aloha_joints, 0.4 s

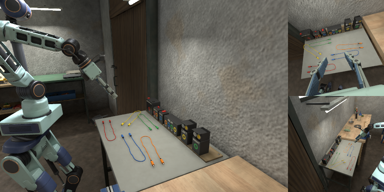R joints 108 34 103 119 -22 40 -23, 486 -100 307, 52 23 -82, 41 -91 0, 69. Torso joints 387. Base. Camera 633 -953 559, 2 95 -30, 100 -3 -3
[1.893, 0.601, 1.801, 2.082, -0.387, 0.700, -0.395, 0.50, 0.387, 0.000, 0.000, 0.000]

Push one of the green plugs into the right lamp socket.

[1.900, 0.607, 1.801, 2.095, -0.390, 0.692, -0.397, 0.21, 0.387, 0.000, 0.000, 0.000]
